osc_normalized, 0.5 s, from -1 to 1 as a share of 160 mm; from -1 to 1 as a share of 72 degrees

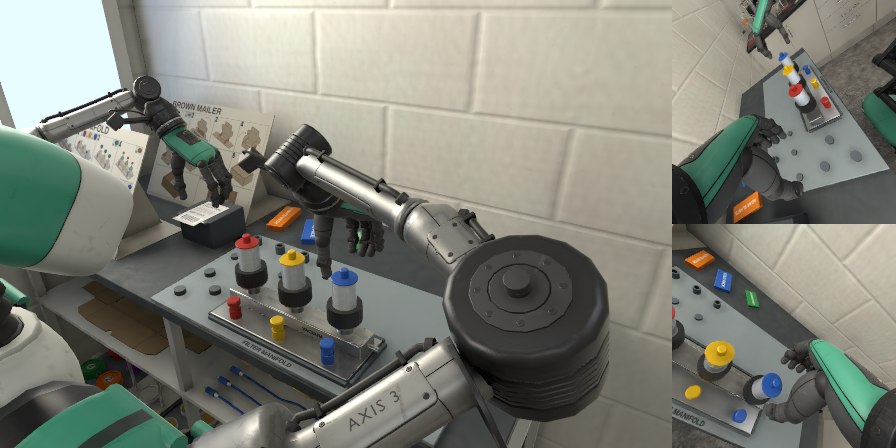R 495 -64 190, 1 0 -100, 100 3 1, 65, tips 15 7 125, 21 87 125, 4 86 125, -13 87 122, -27 89 109. L 530 316 187, 1 1 -100, -20 98 0, 70, tips 15 -4 125, 21 -89 125, 4 -90 126, -13 -90 122, -27 -90 109. Base. Camera -6 -434 564, 71 54 -45, 59 -80 -2

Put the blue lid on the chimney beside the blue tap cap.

[-0.180, -0.501, 0.281, 0.000, 0.000, 0.000, -0.35, 0.000, 0.000, 0.000, 0.000, 0.000, 0.000, 0.000, 0.000, 0.000, 0.000, 0.000, 0.000, 0.000, 0.000, 0.000, 0.000, 0.000, 0.000, 0.000, 0.000, 0.000, -0.45, 0.000, 0.000, 0.000, 0.000, 0.000, 0.000, 0.000, 0.000, 0.000, 0.000, 0.000, 0.000, 0.000, 0.000, 0.000, 0.000, 0.000, 0.000]
